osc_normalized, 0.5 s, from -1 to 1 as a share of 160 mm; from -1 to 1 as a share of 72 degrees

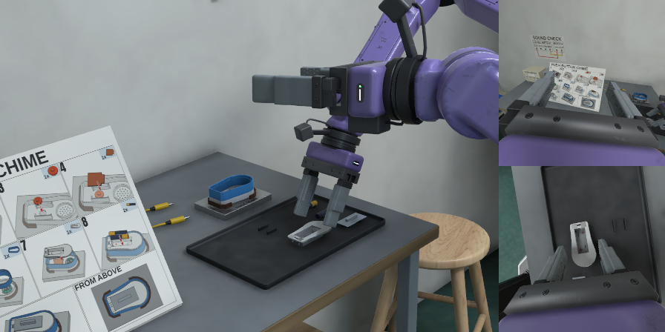R 482 -141 47, 29 39 -88, 80 -60 0, 58. L 472 324 426, 92 -39 -8, -40 -90 -17, 94. Base. Camera 375 1195 684, 15 -91 -37, -99 -15 -4

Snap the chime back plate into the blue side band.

[0.001, 0.000, -0.061, 0.000, 0.000, 0.000, -0.24, 0.000, 0.000, 0.000, 0.000, 0.000, 0.000, -1.00, 0.000, 0.000, 0.000]
